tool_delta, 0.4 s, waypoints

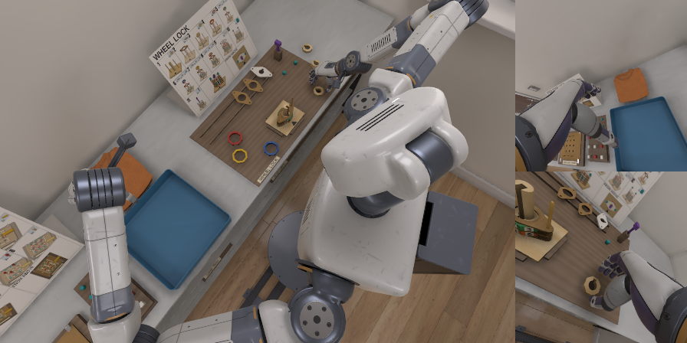R 227 989 725, 0 100 0, -80 0 60, 53, tips 15 13 124, 21 81 125, 4 81 125, -13 81 122, -28 84 109. L -371 637 180, 0 100 0, 94 0 -35, 96, tips 15 12 123, 21 -106 124, 4 -106 125, -13 -107 122, -28 -104 102. Base. Camera 1880, -3 94 33, 100 3 0

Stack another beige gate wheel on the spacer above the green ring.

R500501531500499501501t500500500i500500500m500500500r500500500 L500500500
